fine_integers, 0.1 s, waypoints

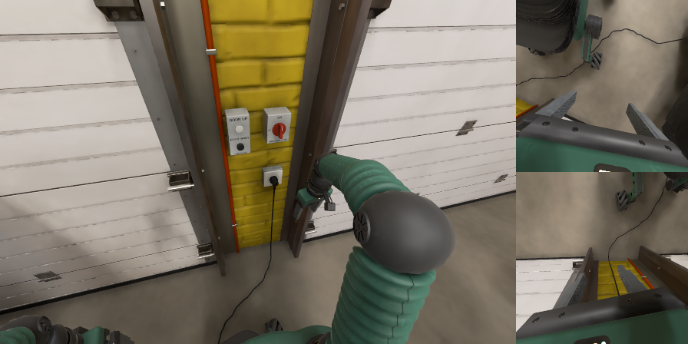R 421 -416 610, 17 -3 -99, 6 100 -2, 69. L 337 267 531, 0 0 -100, 0 100 0, 110. Base. Head -29 40. Camera 106 -41 1194, 67 -37 -65, -48 -88 0
42070,-41606,60999,879,29713,-304,6865,33723,26712,53132,0,-31393,-20,11000,0,0,0,-4987,7008

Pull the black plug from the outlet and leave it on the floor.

49764,-39761,64027,2204,26644,-803,6025,33653,26745,53150,0,-31405,-9,11000,-2,-18,5,-5046,7057
